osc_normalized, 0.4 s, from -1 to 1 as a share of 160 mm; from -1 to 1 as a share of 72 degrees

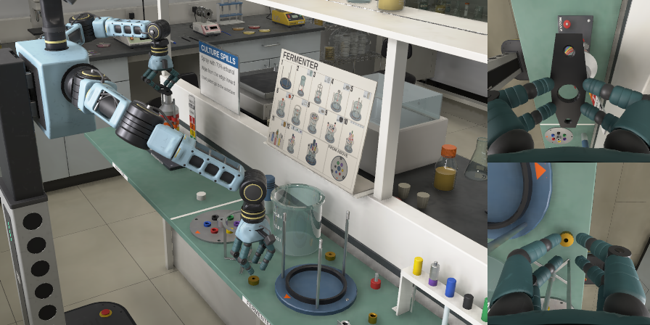R 312 -679 66, 0 0 -100, -100 1 0, 18, tips 18 -17 131, 19 17 131, -19 17 131, -19 -17 131. L 462 200 274, 0 1 -100, 100 -1 0, 31, tips 18 23 109, 19 -24 110, -19 -24 110, -19 23 110. Base. Camera -375 -1780 925, 47 78 -41, 86 -52 0

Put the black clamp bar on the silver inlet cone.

[0.000, 0.000, 0.000, 0.000, 0.000, 0.000, 0.67, 0.000, 0.000, 0.000, 0.000, 0.000, 0.000, 0.000, 0.000, 0.000, 0.000, 0.000, 0.000, 0.065, 0.000, -0.019, -0.003, -0.002, -0.001, 0.72, 0.000, 0.000, 0.000, 0.000, 0.000, 0.000, 0.000, 0.000, 0.000, 0.000, 0.000, 0.000, 0.000, 0.000, 0.000]
